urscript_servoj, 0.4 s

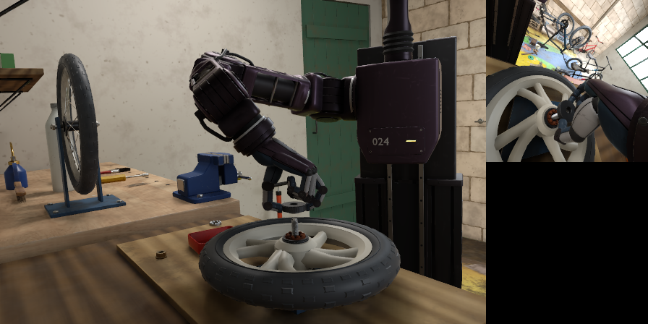R joints 105 33 -116 75 145 -73 -90, 502 -93 125, 0 0 -100, -46 89 0, 19, tips 13 17 91, 14 60 92, 6 37 55, -8 35 49, -19 34 44. Torso joints 636. Base. Camera 1036 119 278, -87 -48 -12, -48 88 -6
servoj([1.8361, 0.5691, -2.0266, 1.3167, 2.5351, -1.2744, -1.5644])
rq_move(195)
set_thumb([0.013, 0.017, 0.091])
set_index([0.014, 0.060, 0.092])
set_middle([0.006, 0.037, 0.055])
set_ring([-0.008, 0.035, 0.049])
set_little([-0.019, 0.034, 0.044])
set_torso([0.636])
set_base([0.000, 0.000, 0.0000])

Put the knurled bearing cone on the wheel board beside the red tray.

servoj([1.9328, 0.7875, -2.0577, 1.4923, 2.4924, -1.1808, -1.3711])
rq_move(242)
set_thumb([0.014, 0.025, 0.088])
set_index([0.016, 0.050, 0.088])
set_middle([0.006, 0.038, 0.053])
set_ring([-0.008, 0.035, 0.048])
set_little([-0.018, 0.035, 0.043])
set_base([0.000, 0.000, -0.0001])
